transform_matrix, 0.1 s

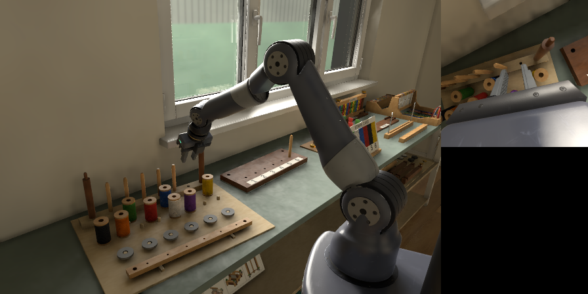R 654 -226 168, 43 -27 -86, -53 -85 1, 31. Base. Camera 120 703 649, 37 -85 -38, -91 -41 1
matrix: 0.731 -0.534 0.426 0.654 -0.457 -0.846 -0.275 -0.226 0.507 0.006 -0.862 0.168; gripper: 0.031
base: 0.000 0.000 0.000

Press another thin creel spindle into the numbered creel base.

matrix: 0.740 -0.517 0.430 0.685 -0.447 -0.856 -0.260 -0.202 0.503 0.000 -0.864 0.154
